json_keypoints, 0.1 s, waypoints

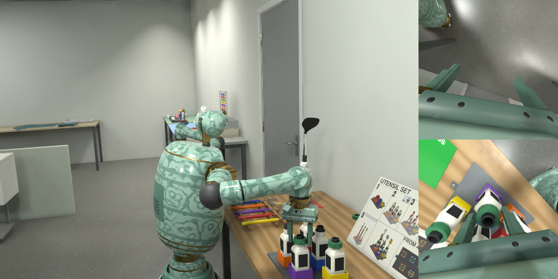R 227 -618 946, 1 0 -100, -69 72 -1, 53. L 196 676 965, 0 0 -100, 0 100 0, 110. Base. Camera -457 -1651 1502, 34 93 -16, 94 -35 -5
{"right": {"points": [225.9, -617.3, 1066.2, 252.0, -644.1, 946.5, 201.6, -591.0, 946.0]}, "left": {"points": [196.0, 676.2, 1084.7, 195.7, 741.4, 964.8, 195.6, 611.4, 964.5]}, "base": [0.0, 0.0, 0.000]}

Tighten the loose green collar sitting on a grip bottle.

{"right": {"points": [226.0, -618.2, 1066.0, 261.7, -629.3, 946.2, 192.0, -606.7, 945.7]}, "left": {"points": [195.3, 676.5, 1084.7, 195.3, 741.5, 964.7, 195.3, 611.5, 964.6]}, "base": [0.0, 0.2, 0.001]}
